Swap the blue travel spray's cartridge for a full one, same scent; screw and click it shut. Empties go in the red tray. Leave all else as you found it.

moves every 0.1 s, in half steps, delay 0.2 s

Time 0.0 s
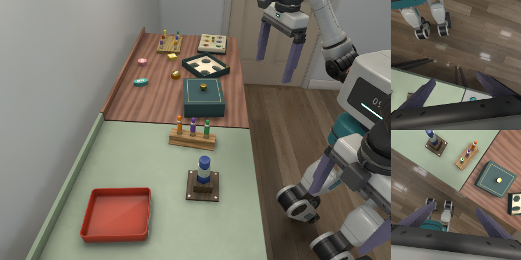C542 R562600437500600500464500593128e597554500 L576622327500600500537500407128e648568313

hold
B504500499
B515500495
B529500491
B543499487
B552499484
B558499482
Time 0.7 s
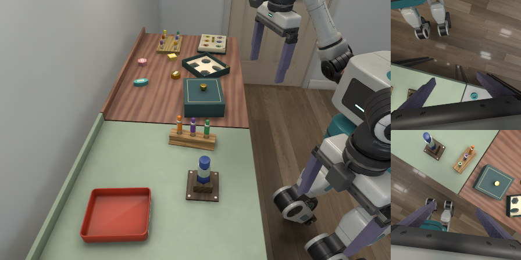C542 R554600436499600500465500594128e592554499 L566622326500600500535500406128e641568311

B559499482
B555499483
B548500485
B538500488
B525500492
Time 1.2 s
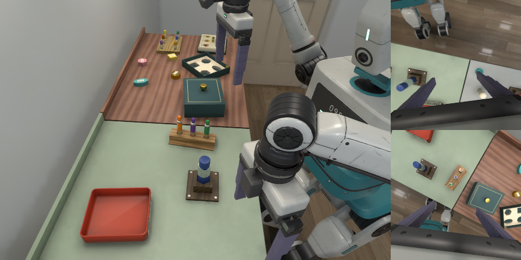C542 R526601433500600500472500596128e568554494 L531622323500600500529500404128e605568303

B510500497
hold
hold
hold
hold
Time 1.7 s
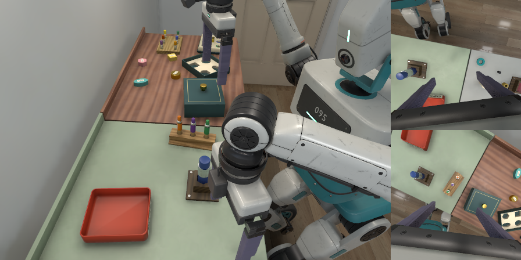C542 R518600433500600500473500596128e559554492 L521622322500600500527500404128e591568301

hold
hold
R499506487500518500460e488504493 L501504509507486505460
R497512471500538500460e486502483 L502508520515470511460
R495516455500556500460e482500471 L503510529522456516460
R496520444500570500460e484496461 L503510538530446517500
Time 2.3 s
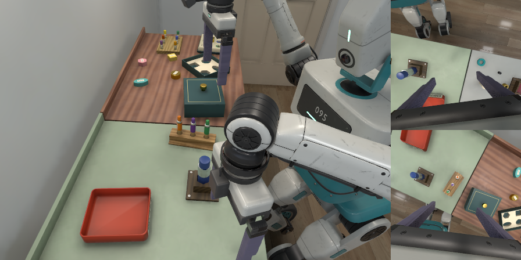C542 R518601431500600500483500598124e557555490 L521623324497600503534504406128e594569298

R495524441500576500460e488494456 L502512542535442515500
R495524441500578500500e487496455 L502512540538444514460
R495522441500578500500 L502512540541444511468
R495522441499576502500e487498453 L503512543544446508500
R495522441499576502500 L504512541546448504500
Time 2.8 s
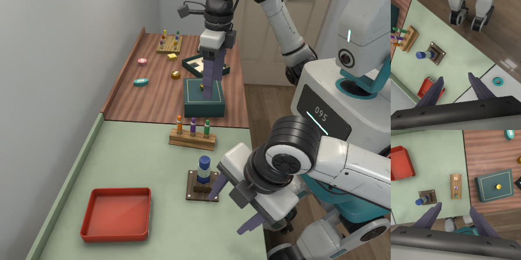C542 R517607416500600501548499588082e554553477 L521626334475594525572535440057e608573287

R495524441498578499500e490502452 L502512540548448501500e543546462
R495522441498578499500e491506450 L502512540550450500500
R495522441499576502500 L502512540553454499500
R495522441499576502500 L504510541556458496500
R495522441499578502500e492510447 L504510541558460492500e531556474
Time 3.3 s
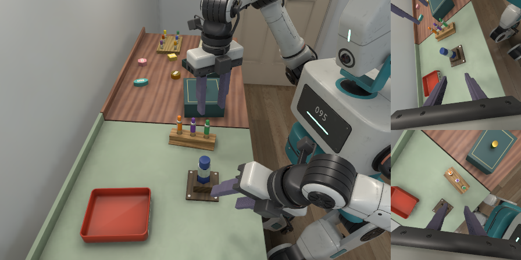C542 R515613401500600501592499540051e551554466 L522629344457578545586551494056e618582279

R495524441498578499500e492512447 L502512540559464490500e527558479
R495524441498576499500e495514446 L502512540561466489500e523556482
R495522441499576502500e493518445 L503510538562470487500e519550486
R494522443499574502500 L504510536560474487500e513544490
R495518455500562500500e494520458 L502508531550480489500e508536492
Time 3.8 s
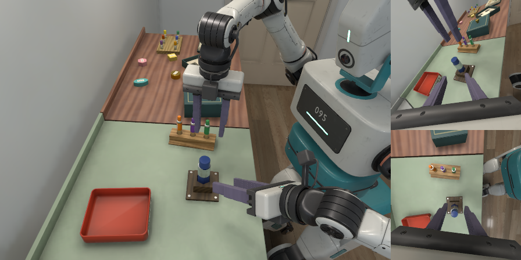C542 R514619385500600500595500469051e550556450 L523632356441552562581532550056e626596273

R496512468500544500500e490518472 L503506523535488493500
R496508483500524500500e497510488 L502502512519494495500
hold
hold
hold
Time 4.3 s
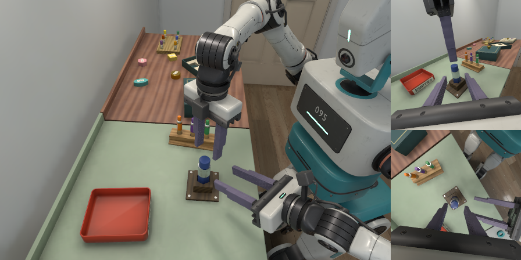C542 R513623374500600501569500428051e549561439 L524634363434531569572500569056e628604272

R497514501 L488510512499500502497
R495532502 L476518525499500502497
R492546503 L464528534
R494550504497498501500 L455532539
R497542503 L457528538
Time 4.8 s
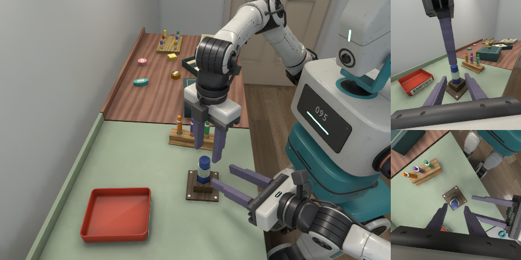C542 R512628374500600501569500427051e547562440 L520637366434531569572500569053e619599273

R497528501500500500500 L464520534
R501514498 L474514526
L481508518
L490502509
hold
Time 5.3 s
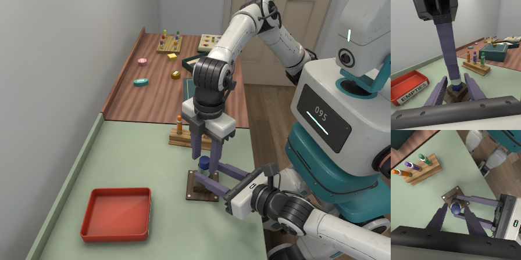C542 R511636375500600500569500428051e545563441 L510643376434531569572500569053e601588282

R500500500
R500500500500500500462 L500500500500500500465
hold
hold
hold
hold
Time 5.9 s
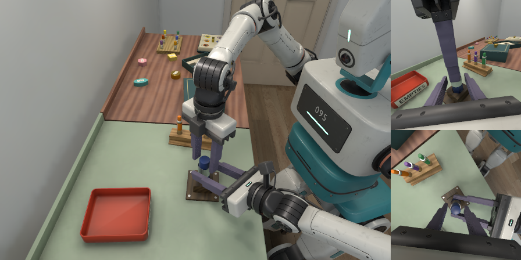C542 R512636375500600500569500428030e545563442 L510643376434531569572500569053e601588282

hold
hold
hold
hold
hold
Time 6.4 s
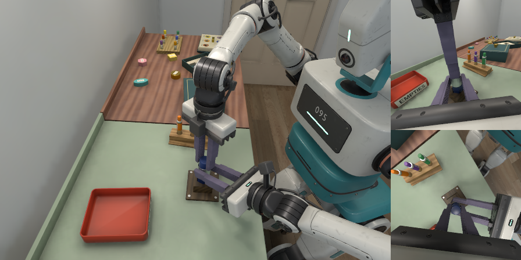C542 R512636375500600500569500428028e545563442 L510643376434531569572500569032e601588282

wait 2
R500496500 L500502500
R500490500 L500504500
R500486500
R500482500 L502508501
R500480500 L502514501
R500478500
hold
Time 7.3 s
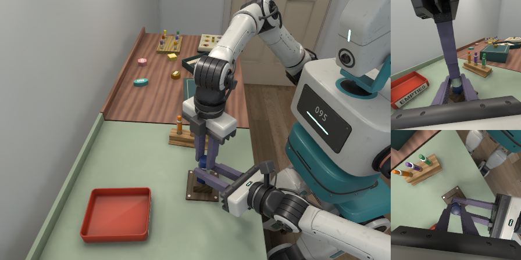C542 R512635375500600500569501428028e546563441 L510642376434530569572501569032e601588282

R499488502 L500512500
hold
hold
hold
hold
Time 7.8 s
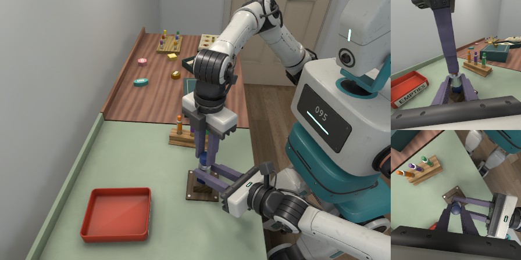C542 R512632375500600500569500428028e546563441 L510643376434530569572501569032e601588282

hold
R500504500
hold
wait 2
R492484509500502500500 L500506500499500497522
R481472524500506500500 L500502500
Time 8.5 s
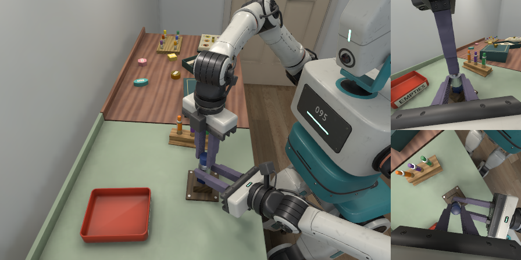C542 R512633375500600500569500428028e546563441 L510643376434530569572501569032e601588282

R463484552500512500500e485502541
R446508575500518500500e472510560 L500500500
R443534578500522500500e464520565
R452554566500522500500e467524556 L501496498
R470578544502522501500e467530540 L509490489497500497500
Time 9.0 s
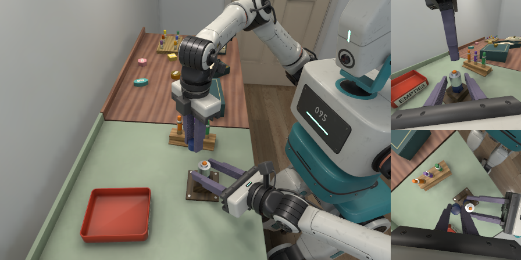C542 R502631387500600499561500421028e543563450 L510643376434531569572500569054e601588282

R487596520502522501500e467536525 L519478480491500492500
R495598507500520500500 L530466471486500487500
R499588502500516500500 L535458465483502484500
R500558500e482528506 L537452459482502481500
R501528498e485522509 L536454461482500481488e552500490
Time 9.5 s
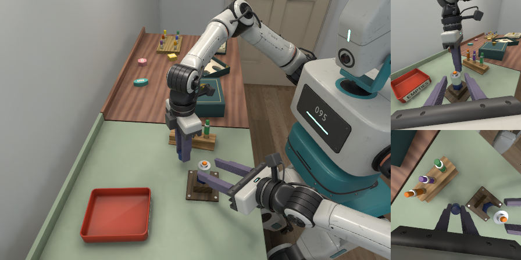C542 R496654395500600500544500410028e534572459 L515637371437541566572500569054e608584281

R500508500e493512506 L532462470487500486500e536508492
L523474477489500491500e520510493
L512488488493500495500
R500502500500500500500 L502496496
hold
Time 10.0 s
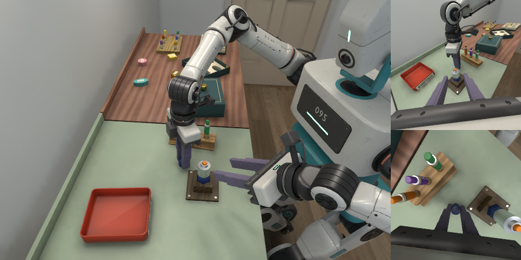C542 R497660395500600500542500409028e531576460 L523627363443557559572500569042e621585278

hold
hold
hold
R500502500500500500521
hold
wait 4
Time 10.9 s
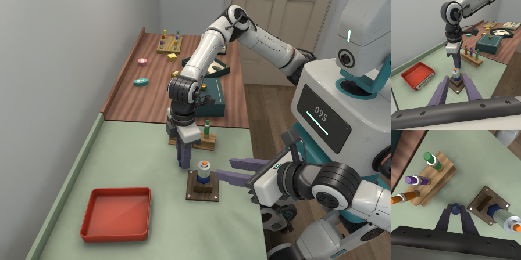C542 R497660395500600500542500409029e531576461 L523627363443557559572500569042e621585278

R502488496500510500500
R502468496500530500500
R500436496500552500500
R501412498500572500500
R503404497500582500500
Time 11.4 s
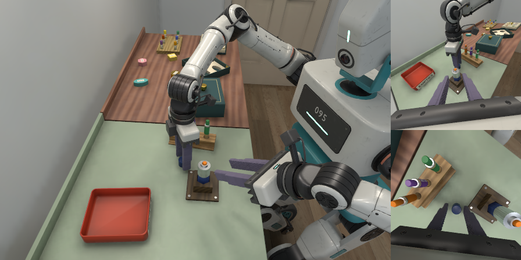C542 R497655395500600500527500404049e533573460 L523627363443557559572500569042e621585278

R508406492500584500500e525470487
R515424480500586500500
R524448465501586498500
R535470450501586498500e521484457
R544488438500586500500e517492455
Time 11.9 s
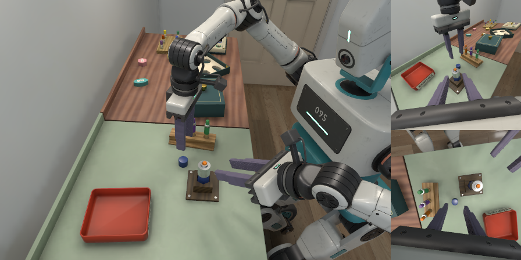C542 R498634393499600500459500409049e539565456 L523627363443557559572500569042e621585278

R544502438500586500500e522492453
R540514443500584500500
R530530456500580500500
R517554477500576500500
R507562490500564500500
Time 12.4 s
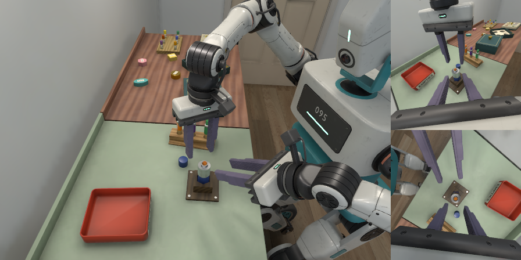C542 R510632377500600501403500474049e547562441 L523627363443557559572500569042e621585278

R503552497498548499500
R502532501498530499474
R499512502
R498502499500502500500
hold
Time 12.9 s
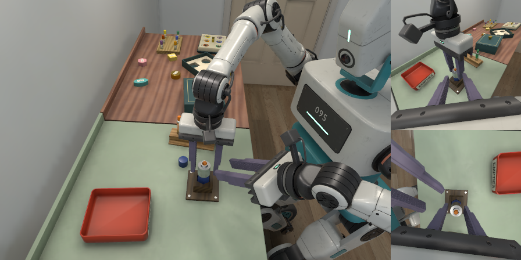C542 R512644375500600500402500519049e547563439 L523627363443557559572500569042e621585278

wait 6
R500498500
hold
hold
hold
R500498500500478500500
R502498501500450500500
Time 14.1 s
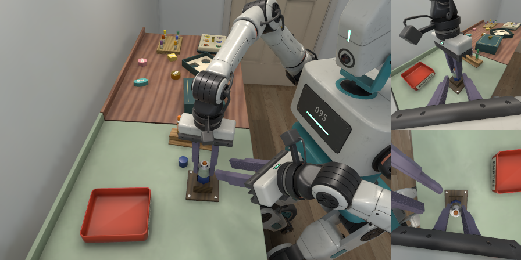C542 R511644375500600500402500519032e547563439 L523627363443557559572500569042e621585278

R500500500500422500500
R500500500500400500500
R500500500500390500500
R502500501498390499500
R502500501498390499500e484514513
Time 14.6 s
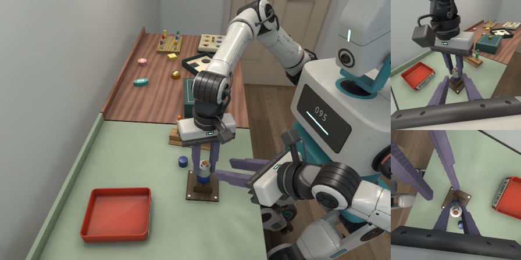C542 R511644375500600501410500456032e542567442 L523627363443557559572500569042e621585278

R502500501500390500500
R503500499500390500500
R503500499500390500500
R502500501499390497500
R502500501499390497500
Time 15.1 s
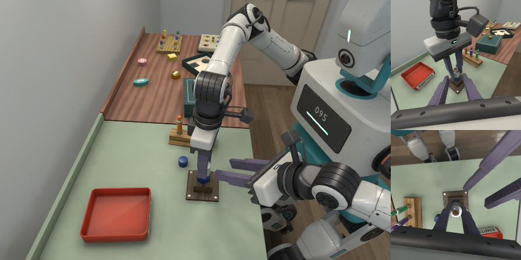C542 R511644375499600500482500402032e538570445 L523627363443557559572500569042e621585278

R502500501499390497500
R502500501500390500500
R502500501500390500500e488516502
R502500501501390498500
R502500501501390498500
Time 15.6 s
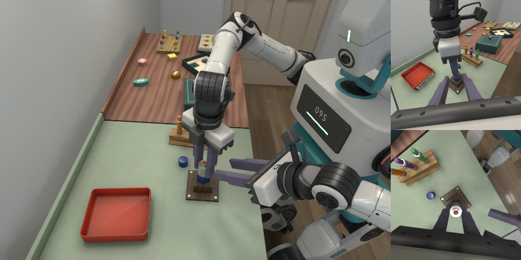C542 R511643375499600500576500435032e533577447 L523627363443557559572500569042e621585278

R502500501501390498500
R502500501501390498500
R502500501501390498500e493514501
R502500501501390498500
R502500501501390498500
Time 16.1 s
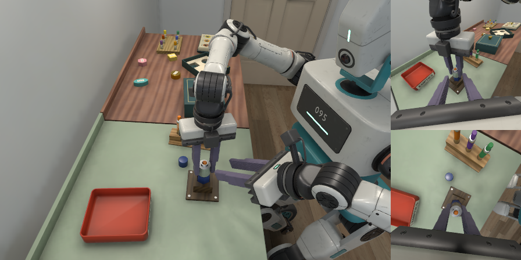C542 R511643374499600500595501533032e530582447 L523627363443557559572500569042e621585278

R502500501501390498500
R501500503501390498500
R501500503501390498500
R502500501500390500500e496510498
R502500501500390500500
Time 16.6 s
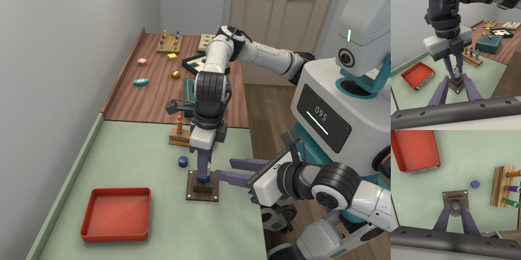C542 R511643374500600500509500600032e527587447 L523627363443557559572500569042e621585278

R502500501500390500500
R500500500500390500500
R500500500500396500510
R500500500502430501500
R502500501502468501500
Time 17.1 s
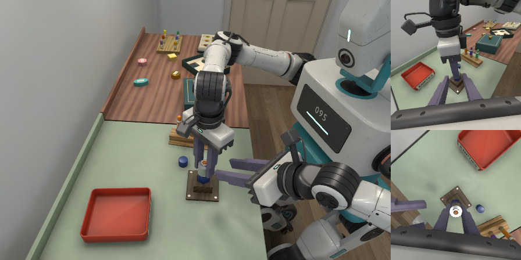C542 R511643375500600500426500567032e526590447 L523627363443557559572500569042e621585278

R502500501500494500500
R500500500500514500500
R498500499500554500500
R500500500500592500500e506484502
R500500500500608500500
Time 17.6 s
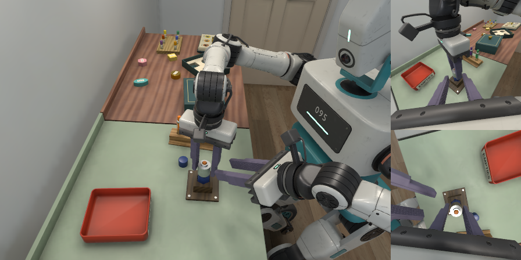C542 R512643375500600500410500543042e526591447 L523627363443557559572500569042e621585278

R500500500500610500500
R500500500501610498500
R500500500500610500500
R501500498500610500500e507482503
R500500500500610500500
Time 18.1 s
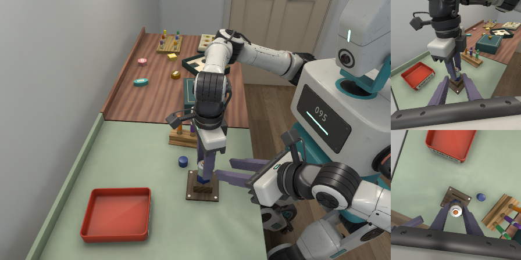C542 R511643375500600500494500600042e528587447 L523627363443557559572500569042e621585278

R500498500500610500500
R500500500500610500500
R500500500500610500500
R500500500500610500500e511480500
R500500500500610500500
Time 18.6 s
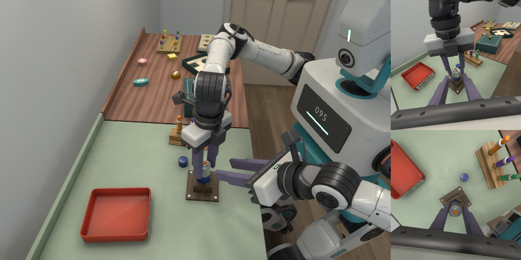C542 R512643375500600500583500556042e529583447 L523627363443557559572500569042e621585278

R500498500500610500500
R500500500500610500500
R500500500500610500500
R500500500500610500500e515476496
R500500500500610500500
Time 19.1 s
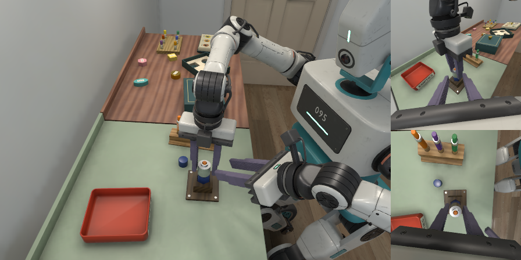C542 R512643375500600500590500457042e532578447 L523627363443557559572500569042e621585278

R500500500500610500500
R500500500500610500500
R500500500502610501500
R500500500502610501500
R500500500500610500500e522476490
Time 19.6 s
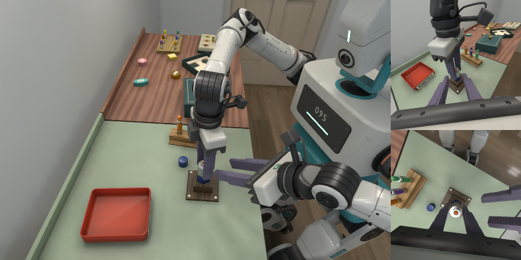C542 R512643375500600500508500400042e537572445 L523627363443557559572500569042e621585278

R500498500500610500500
R500498500500610500500
R500500500500610500500
R500500500500610500500
R500500500500602500481
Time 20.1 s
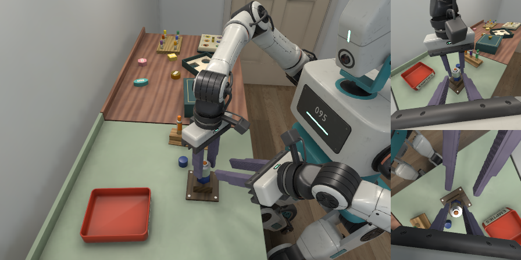C542 R512643375500600500418500443042e542566443 L523627363443557559572500569042e621585278

R500500500500568500500
R500500500500532500500
R500500500501506498500
R500500500501492498500
hold
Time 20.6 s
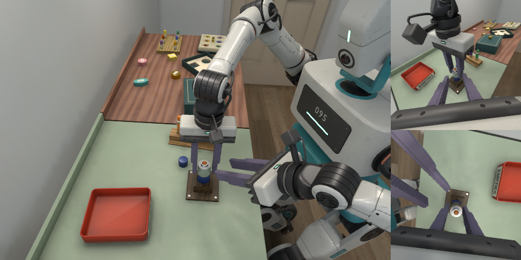C542 R512643375500600500400500503032e545564440 L523627363443557559572500569042e621585278

R500500500500496500500
hold
hold
R500500500500454500500
R500500500499408502500e484510513
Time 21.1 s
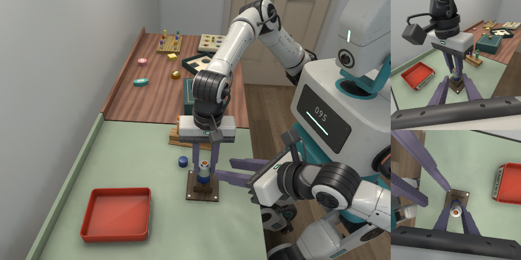C542 R511643374500600500400500499032e545564440 L523627363443557559572500569042e621585278

R500500500499390502500
R500500500500390500500
R500500500500390500500
R500500500498390499500
R500500500498390499500
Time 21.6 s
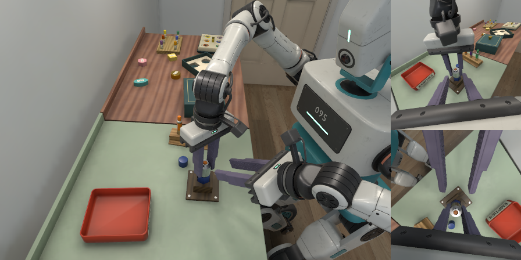C542 R511643375500600501428500430032e541568443 L523627363443557559572500569042e621585278

R500500500498390499500e485516509
R500500500498390499500
R501500498500390500500
R501500498500390500500
R502502501498390499500
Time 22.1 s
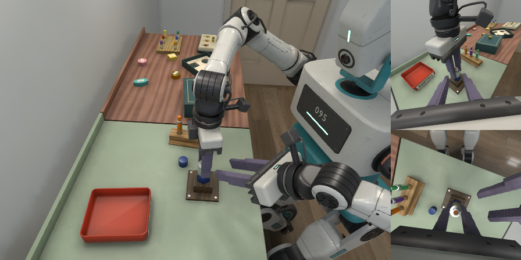C542 R511643375500600500524500403032e536573446 L523627363443557559572500569042e621585278

R502500501499390497500
R503500499499390497500
R503502499499390497500e489516504
R502502501499390497500
R502502501501390498500
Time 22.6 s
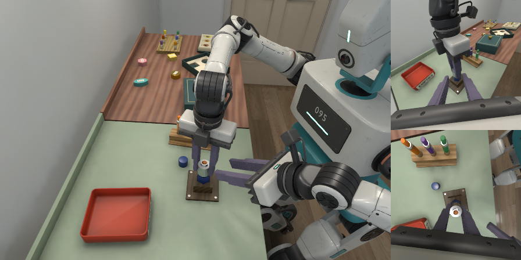C542 R511643375499600500596501471032e532579447 L523627363443557559572500569042e621585278

R502502501501390498500
R502502501501388498500
R502502501501388498500
R502502501501390498500
R502502501501390498500e495512496
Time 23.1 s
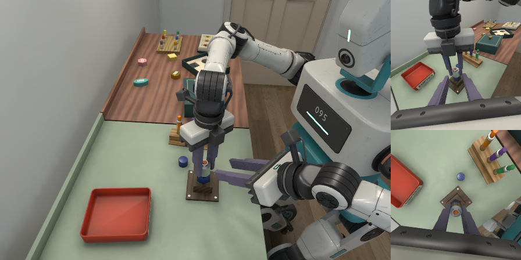C542 R511643374499600500573501568032e529584448 L523627363443557559572500569042e621585278

R502502501501390498500
R502502501503390499500
R502502501503390499500
R502502501501390498500
R501502503501390498500
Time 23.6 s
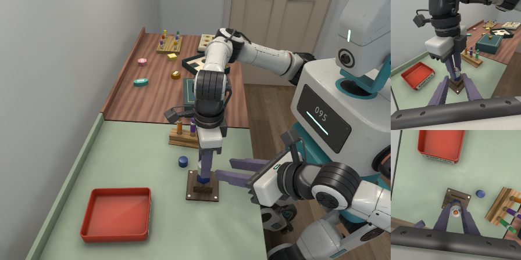C542 R511643374500600500468500595032e527589447 L523627363443557559572500569042e621585278

R501502503500396500510
R502502501502430501500e501500498
R502502501502468501500
R502502501502494501500
R497500501500514500500
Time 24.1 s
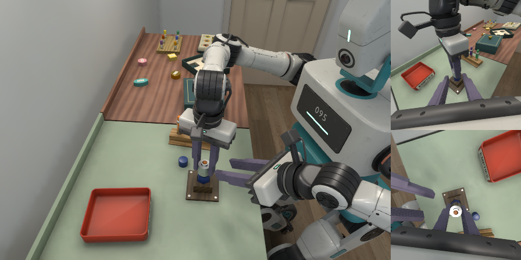C542 R512643375500600500408500540041e526591447 L523627363443557559572500569042e621585278

R498500499501550498500
R500498500500584500500
R500498500500598500500
R500500500500602500500
R500502500500602500500
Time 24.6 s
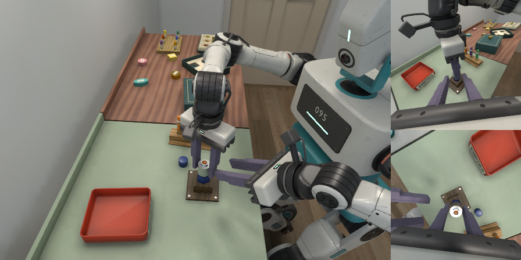C542 R512643375500600500426500568042e527590447 L523627363443557559572500569042e621585278

R500500500500600500500
R500498500500600500500e507482499
R501498498500600500500
R500500500500600500500
R500500500500602500500
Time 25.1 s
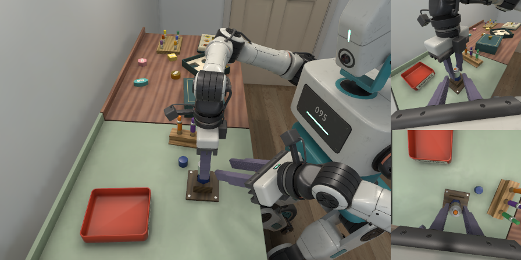C542 R512643375500600500522500598042e528586447 L523627363443557559572500569042e621585278

R500500500501602498500
R500500500500600500500e509482499
R500500500500600500500
R500500500500600500500
R498500499500600500500
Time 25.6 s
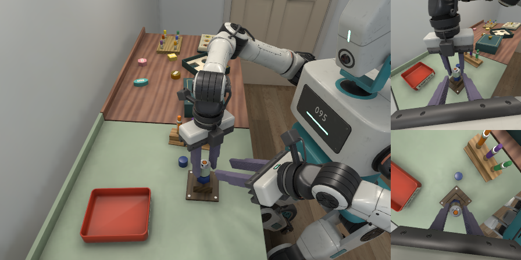C542 R512643375500600500592500538042e530582447 L523627363443557559572500569042e621585278

R500500500500600500500
R500500500500602500500e512478498
R500500500500602500500
R500500500500600500500
R500500500500594500481
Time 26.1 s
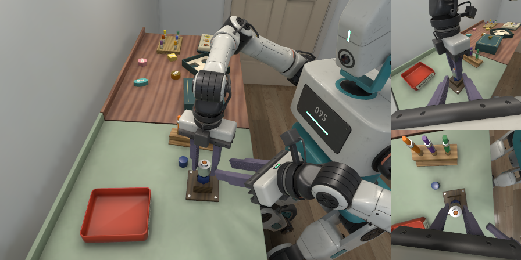C542 R511643375500600500585500447042e533577447 L523627363443557559572500569042e621585278

R500500500500564500500
R500500500500530500500
R500500500500504500500
R500500500500484500500
R500500500500450500500
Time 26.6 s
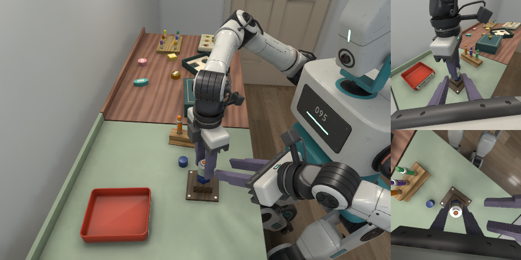C542 R511643375500600500541500409033e534575446 L523627363443557559572500569042e621585278

R500500500500418500500
R500500500500402500500e492512503
R500500500500400500500
R500500500500400500500
R500500500500398500500
